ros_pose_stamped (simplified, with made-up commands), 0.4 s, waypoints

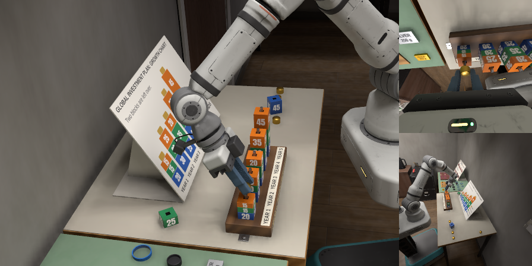R 483 233 119, -48 16 -86, -32 -95 0, 23. Base. Camera 594 1162 861, -2 -84 -54, -99 8 -8
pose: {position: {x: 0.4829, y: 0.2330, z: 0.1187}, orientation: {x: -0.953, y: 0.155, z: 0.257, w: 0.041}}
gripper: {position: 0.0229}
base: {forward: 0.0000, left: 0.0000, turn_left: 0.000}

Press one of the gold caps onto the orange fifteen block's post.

pose: {position: {x: 0.4821, y: 0.2329, z: 0.1140}, orientation: {x: -0.953, y: 0.155, z: 0.257, w: 0.041}}
gripper: {position: 0.0000}
base: {forward: 0.0003, left: 0.0000, turn_left: 0.000}
